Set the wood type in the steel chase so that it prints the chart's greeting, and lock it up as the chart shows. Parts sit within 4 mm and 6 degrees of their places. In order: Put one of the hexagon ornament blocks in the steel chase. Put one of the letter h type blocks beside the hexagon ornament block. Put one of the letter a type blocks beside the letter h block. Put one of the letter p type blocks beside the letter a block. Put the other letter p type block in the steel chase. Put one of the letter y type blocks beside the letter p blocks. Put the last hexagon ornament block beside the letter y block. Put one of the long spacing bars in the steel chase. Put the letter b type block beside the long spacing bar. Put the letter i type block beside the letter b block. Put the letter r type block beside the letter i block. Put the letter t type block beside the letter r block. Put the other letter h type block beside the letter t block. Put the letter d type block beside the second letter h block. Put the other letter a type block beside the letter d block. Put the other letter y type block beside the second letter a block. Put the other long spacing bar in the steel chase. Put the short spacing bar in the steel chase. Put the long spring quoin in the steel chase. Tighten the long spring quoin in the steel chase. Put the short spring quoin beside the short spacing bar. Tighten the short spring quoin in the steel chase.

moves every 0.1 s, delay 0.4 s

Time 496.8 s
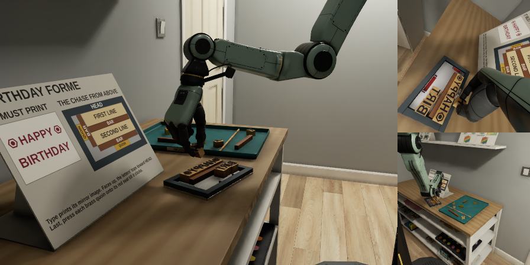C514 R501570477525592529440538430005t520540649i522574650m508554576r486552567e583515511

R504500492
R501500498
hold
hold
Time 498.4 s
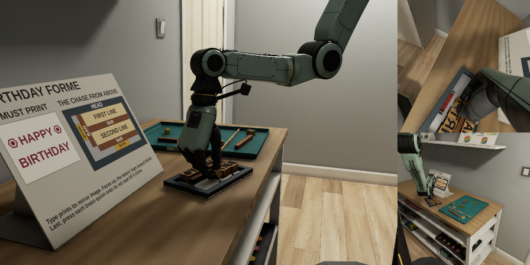C514 R509579465528590535445544429005t520540648i522574650m508554576r486552567e584514505

R499501498
R499501498
hold
hold
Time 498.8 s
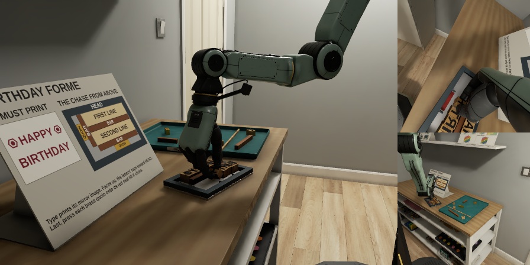C514 R509579465528590535445544429005t520539648i522574650m508554576r486552567e584514505

Rt502508498i501494498
Rt501503499i500498499
Rt500499500i500501500
R500501500
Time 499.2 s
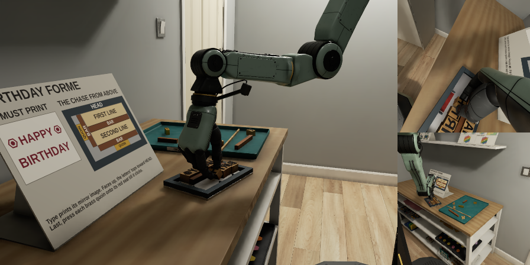C514 R509579465528589535445545429006t520539648i522573650m508554576r486552567e584514505

Ri500501500
Rt500499500i500501500
Ri499502500
Rt501498500i500502500
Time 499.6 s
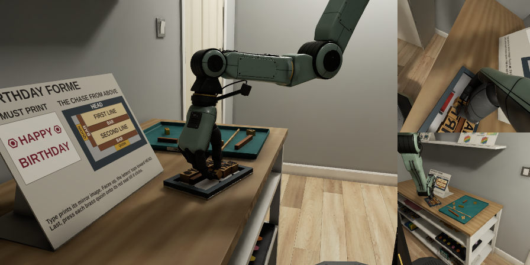C514 R509580465528590535445545429008t520537649i522574650m509554576r486552567e584514505

R500499500t500498500i500501500
R500494500
R500487501m500500501r500499501
R500480504500501501500m500499506r500498506
